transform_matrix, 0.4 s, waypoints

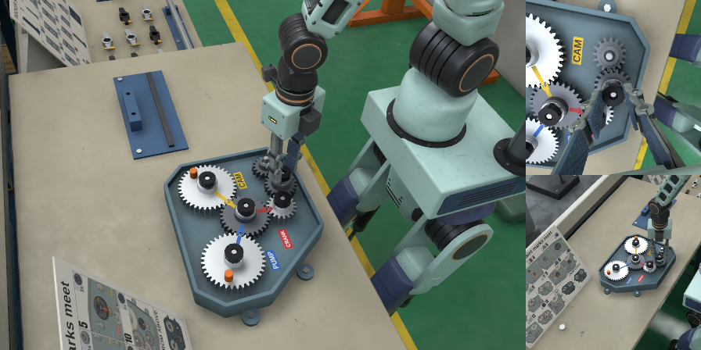R 298 -32 101, 0 -1 -100, -91 -42 0, 31. Base. Camera 605 551 828, -27 -60 -75, -94 34 7
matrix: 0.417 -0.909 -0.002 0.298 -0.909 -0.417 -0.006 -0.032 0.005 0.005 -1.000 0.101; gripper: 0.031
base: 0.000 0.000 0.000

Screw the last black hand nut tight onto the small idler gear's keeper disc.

matrix: 0.417 -0.909 0.000 0.298 -0.909 -0.417 -0.006 -0.032 0.005 0.002 -1.000 0.101; gripper: 0.046
